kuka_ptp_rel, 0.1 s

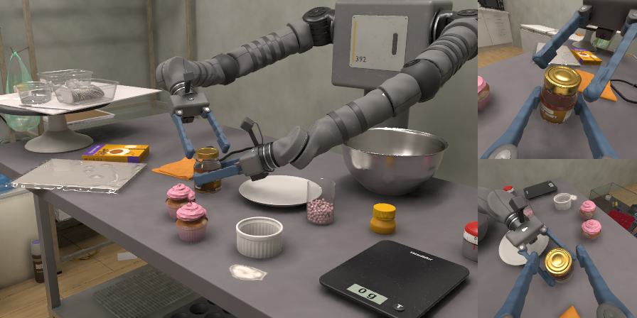R joints 63 33 -54 65 -101 74 -74, 721 -139 109, 29 72 -63, 93 -37 0, 80. L joints 77 5 -112 44 -1 35 -112, 721 -141 41, 29 -88 -37, -95 -31 0, 66. Camera 1610 691 463, -74 -61 -30, -63 77 0

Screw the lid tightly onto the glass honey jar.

R: PTP_REL {A1 3.88, A2 -1.16, A3 -3.93, A4 -1.64, A5 -2.71, A6 3.73, A7 -1.68}
L: GRIP(45.1)
